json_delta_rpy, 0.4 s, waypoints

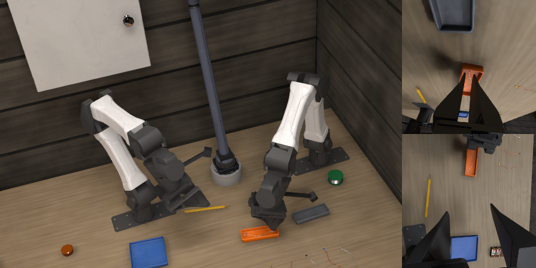R 220 -143 167, 23 36 -90, 95 10 28, 75. L 283 46 28, -7 -35 -94, 98 -20 0, 14. Camera 1426 -402 1419, -75 18 -64, 31 95 -10

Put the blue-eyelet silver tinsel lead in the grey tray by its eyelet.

{"left": {"position": {"x": -0.4, "y": -0.7, "z": -10.2}}}
